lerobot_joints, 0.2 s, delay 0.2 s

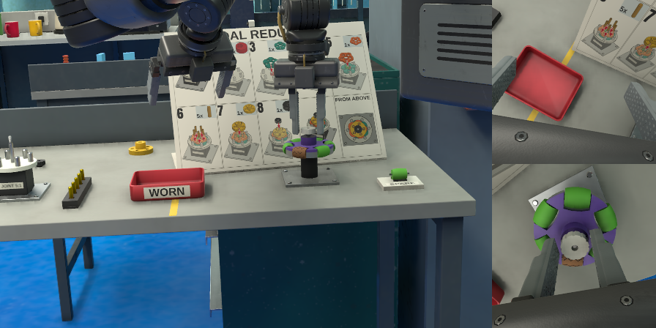R joints 95 4 -113 67 -71 14 20, 606 -93 947, 0 0 -100, -72 -69 0, 33. L joints 78 22 -73 90 -71 -41 -52, 685 107 1026, 63 -16 -76, -24 -97 0, 110. Torso joints 789. Base. Camera -414 754 1236, 79 -55 -26, -58 -81 -4
{"right_j1.pos": 95.2, "right_j2.pos": 4.4, "right_j3.pos": -113.1, "right_j4.pos": 66.8, "right_j5.pos": -70.9, "right_j6.pos": 13.5, "right_j7.pos": 19.8, "right_grip.pos": 30, "left_j1.pos": 77.6, "left_j2.pos": 22.1, "left_j3.pos": -72.5, "left_j4.pos": 89.8, "left_j5.pos": -71.4, "left_j6.pos": -41.5, "left_j7.pos": -51.5, "left_grip.pos": 100, "t1.pos": 789.2, "forward.pos": 0.0, "left.pos": 0.0, "turn_left.pos": 0.0}

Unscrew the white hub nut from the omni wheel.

{"right_j1.pos": 95.0, "right_j2.pos": 4.4, "right_j3.pos": -112.3, "right_j4.pos": 66.6, "right_j5.pos": -71.7, "right_j6.pos": 13.1, "right_j7.pos": 73.5, "right_grip.pos": 30, "left_j1.pos": 77.6, "left_j2.pos": 22.0, "left_j3.pos": -72.5, "left_j4.pos": 89.9, "left_j5.pos": -71.5, "left_j6.pos": -41.5, "left_j7.pos": -51.4, "left_grip.pos": 100, "t1.pos": 788.4, "forward.pos": 0.0, "left.pos": 0.0, "turn_left.pos": 0.0}
